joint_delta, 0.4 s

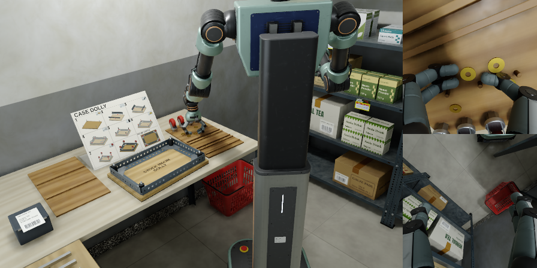R joints 20 10 90 10 -109 -90, 514 -301 221, 0 0 -100, 0 100 0, 126, tips 0 -75 146, 12 74 147, -12 74 147. L joints 21 13 46 13 -68 -86, 490 363 7, 0 0 -100, -24 97 0, 31, tips 0 25 129, 12 -24 131, -12 -24 131. Torso joints 917. Base. Camera -1234 261 895, 89 3 -46, 1 -100 -6

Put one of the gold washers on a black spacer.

R500500500500499500500t500500500i500500500m500500500 L501500495499503500487t500495500i500509500m500509500 B500500500
